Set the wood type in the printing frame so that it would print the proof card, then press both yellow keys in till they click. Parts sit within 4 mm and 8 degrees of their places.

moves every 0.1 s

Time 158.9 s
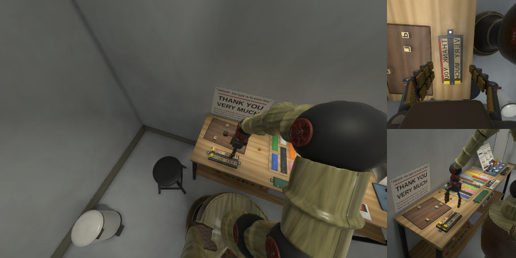C557 R566698336500600500467500405089e558544274

hold
hold
hold
hold
hold
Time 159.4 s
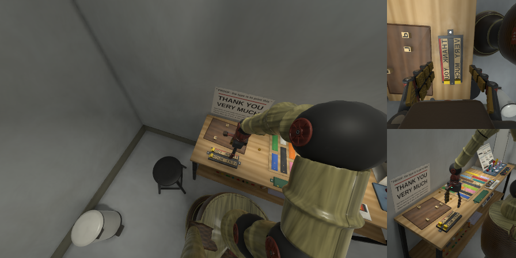C557 R566698336500600500467500405090e558544274

done
